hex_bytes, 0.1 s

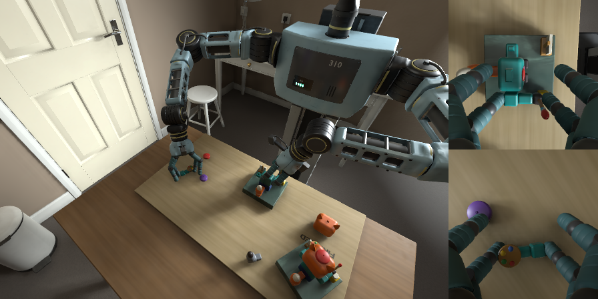R -134 609 481, 15 90 -41, -94 0 -34, 72, tips 19 -44 131, 19 44 131, -19 31 132, -19 -29 131. L 169 536 424, -29 93 21, 60 1 80, 64, tips 19 40 131, 19 -40 131, -19 -29 131, -19 30 131. Base. Camera 650, 1 71 70, 100 -1 0

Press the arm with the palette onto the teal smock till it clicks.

81D7EF7CE8098017F55AD8008008008008008008008008008008008008038018038008008006C48008008008008008008007CB80D80083580E800800800
